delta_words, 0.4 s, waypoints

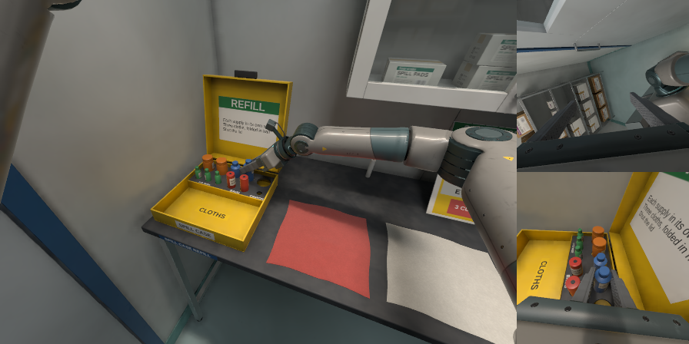R -40 428 614, -65 64 41, 53 0 85, 35. L -291 -152 -105, -22 73 -64, 37 67 64, 128. Base. Head -2 36. Camera 514, 0 59 81, 100 0 0

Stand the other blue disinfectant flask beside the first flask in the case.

R down 12 near 1 tipaway 0 close 3 L right 0 B500500500
